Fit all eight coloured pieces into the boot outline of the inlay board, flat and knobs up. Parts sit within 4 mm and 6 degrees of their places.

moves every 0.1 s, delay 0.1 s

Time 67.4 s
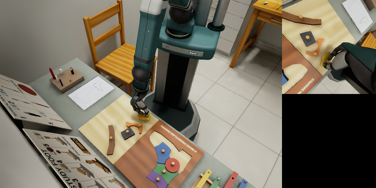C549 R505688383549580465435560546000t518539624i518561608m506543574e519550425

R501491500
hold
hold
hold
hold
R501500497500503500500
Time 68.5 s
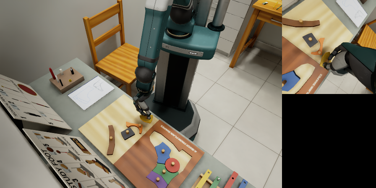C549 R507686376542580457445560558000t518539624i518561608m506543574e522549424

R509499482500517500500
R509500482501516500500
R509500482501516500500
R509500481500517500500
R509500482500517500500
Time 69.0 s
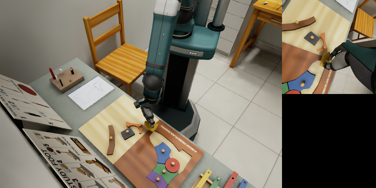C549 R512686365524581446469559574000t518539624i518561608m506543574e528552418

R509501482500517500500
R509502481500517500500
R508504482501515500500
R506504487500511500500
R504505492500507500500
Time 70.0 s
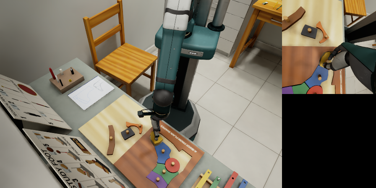C549 R516692354506581442493558581000t518539624i518561608m506543574e531560411

hold
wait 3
R500501500
R500502501
R500504500
R500505500
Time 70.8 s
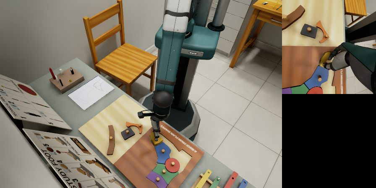C549 R516693354506581442493558581000t518539624i518561608m506543574e531560410

R500506500
R499506500
R499504499
R499502498500499500500
R499501498
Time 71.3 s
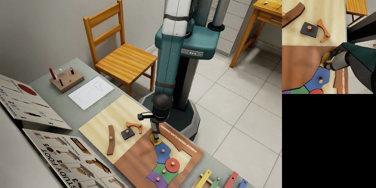C549 R516696354506581442493558581000t518539624i518561608m506543574e531563409

R499501500
R500501500
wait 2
Rt502497500i500499500
Rt504498500i500499500
Ri500501500
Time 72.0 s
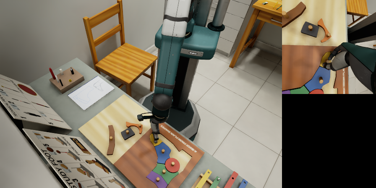C549 R516696354506581442492558581000t520537624i518560608m506543574e531563408

Rt503498499i500501500
Rt500497500
Rt497498500
Rt496498500
Rt497498500
Rt499497500
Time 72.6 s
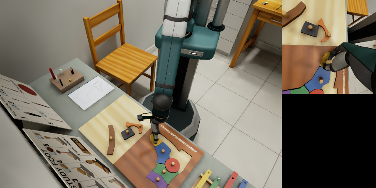C549 R516696353506581442492558581003t519535624i518561608m506543574e531563408

hold
Rt500497500
Rt499497500
Rt496498500
R500497501
R500493502
R500488502
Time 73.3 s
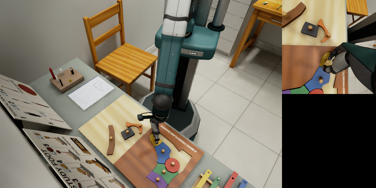C549 R516695354506581442492558581007t515530624i518561608m506543574e531563409

R498485501499500500500
R491484500499502500500
R481486500499505500500
R469488499500509500500
R459491499500512500500
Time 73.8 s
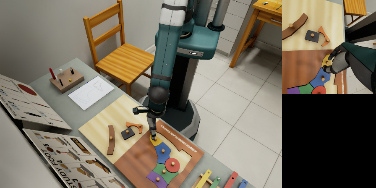C549 R507687354502580441498559580007t515530624i518561608m506543574e528557414

R454496500500513500500
R453499500500514500500
R454501500499514500500
R454504500499514500500
R454506499499514500500
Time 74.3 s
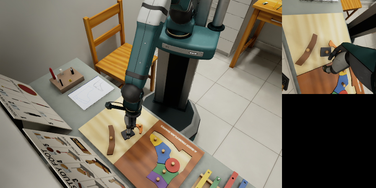C549 R481686355486580442519560578007t515530624i518561608m506543574e515562415

R456507499499513500500
R468508500500509500500
R482508500500505500500
R492504500
R498501500499501501500
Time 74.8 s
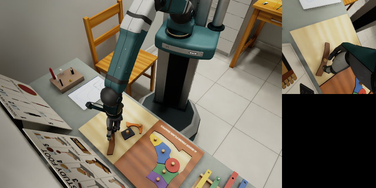C549 R466690355478580445530560575007t515530624i518561608m506543574e508569414

hold
R501500500500500500500t500501500
hold
hold
R500504500t501499500
R500509500
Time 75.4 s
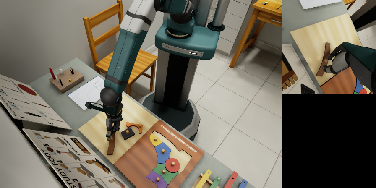C549 R466690355477580444530560574007t515531624i518561608m506543574e508570414

R500511500
R500511500
R500508500
R500505500
R500503500
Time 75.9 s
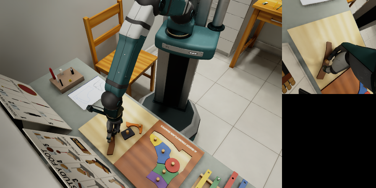C549 R466695355477580444530560574008t516530624i518561608m506543574e507573413

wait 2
Rt500497500
Rt501500500
Rt501506499
Rt501506499
Rt501506499
Rt501506499
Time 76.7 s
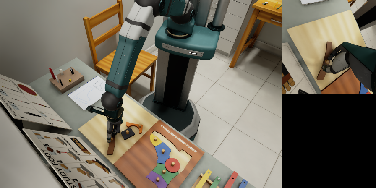C549 R466696355477580444530560574004t517533623i518561608m506543574e507573412

Rt501506499
Rt501506499
Rt502506499
Rt501506499
Rt501505499
hold
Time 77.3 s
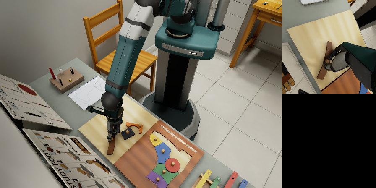C549 R466696355477580444530560574000t518539623i518561608m506543574e507573412

R500500501i500499500
R500497501
R500493500
R500486499
R500480500
R500480500
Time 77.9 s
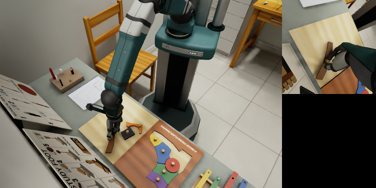C549 R466690355477580444530560574000t518540623i518562608m506543574e508569414

R500483500
R500491500
hold
hold
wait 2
R509500500500497500500
